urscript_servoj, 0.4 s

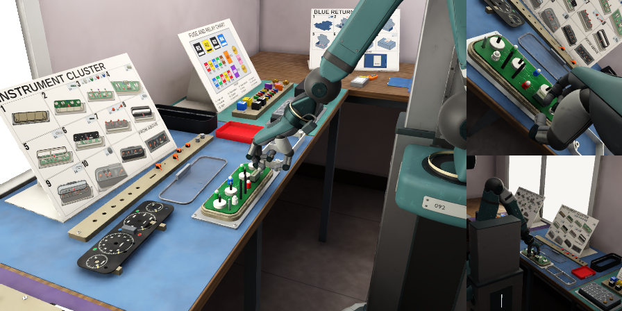R joints 87 8 144 -5 0, 93 -386 52, 0 5 -100, 5 -100 -5, 9, tips 18 30 106, 18 64 108, 6 43 74. Torso joints 505. Base. Camera 929 -98 514, -82 -38 -43, -41 91 -1
servoj([1.5244, 0.1310, 2.5082, -0.0901, -0.0037])
rq_move(231)
set_thumb([0.018, 0.030, 0.106])
set_index([0.018, 0.064, 0.108])
set_middle([0.006, 0.043, 0.074])
set_torso([0.505])
set_base([0.000, 0.000, 0.0000])

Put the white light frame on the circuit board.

servoj([1.5278, 0.0794, 2.4934, -0.0230, 0.0008])
rq_move(186)
set_thumb([0.015, 0.014, 0.111])
set_index([0.015, 0.081, 0.113])
set_base([0.000, 0.000, -0.0003])
